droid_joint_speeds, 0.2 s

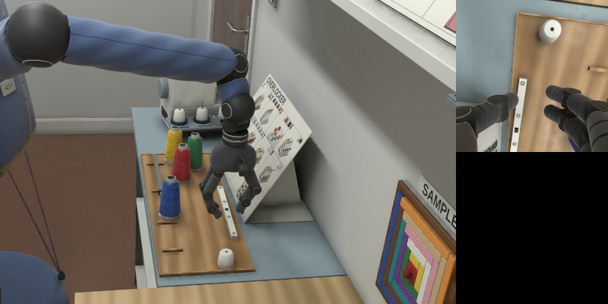R joints 130 42 -136 93 -72 28 -62, 809 -419 95, -1 1 -100, -96 -27 1, 37, tips 0 -31 177, 15 29 178, -15 29 178. Torso joints 469. Base. Camera 786 -1751 905, 1 90 -45, 100 3 8

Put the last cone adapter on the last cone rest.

[-0.01, 0.18, -0.14, -0.22, -0.06, -0.05, -0.47, 0.76, 0.000, 0.000, 0.000, 0.000, 0.000, 0.000, 0.000, 0.000, 0.000, 0.002, 0.000, 0.000, 0.00]
